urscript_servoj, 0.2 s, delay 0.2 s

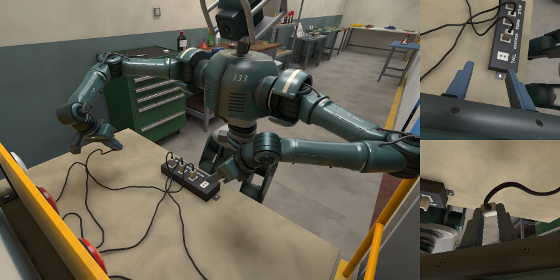R joints 97 43 -109 84 -64 103 13, 415 -265 124, -54 -2 -84, 37 -90 -22, 21. L joints 81 74 -86 133 -71 55 -39, 323 138 160, 0 -65 -76, -100 0 0, 50. Torso joints 409. Base. Camera 753 439 611, -67 -52 -53, -63 77 4
servoj([1.6848, 0.7577, -1.8952, 1.4590, -1.1173, 1.8043, 0.2248]) # right
rq_move(207) # right
servoj([1.4181, 1.2894, -1.5080, 2.3282, -1.2389, 0.9515, -0.6750]) # left
rq_move(139) # left
set_torso([0.409])
set_base([0.000, 0.000, 0.0000])

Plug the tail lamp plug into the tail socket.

servoj([1.7268, 0.7513, -1.7683, 1.6652, -1.0961, 1.6784, 0.2333]) # right
rq_move(255) # right
servoj([1.4085, 1.3413, -1.4929, 2.2967, -1.1826, 0.9885, -0.7689]) # left
